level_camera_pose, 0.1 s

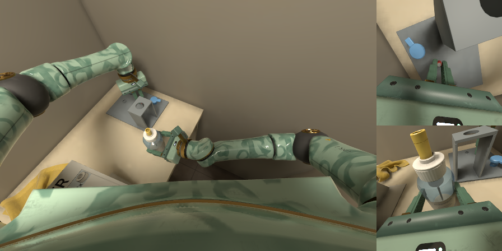R -129 525 206, -87 37 31, 34 0 94, 68. L -222 538 419, 8 99 -13, -85 0 -53, 11. Base. Camera 587, 0 88 47, 100 0 0
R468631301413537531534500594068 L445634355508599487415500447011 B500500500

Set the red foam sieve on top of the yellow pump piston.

R468631301413537531534500594062 L444622353503600495419500441009
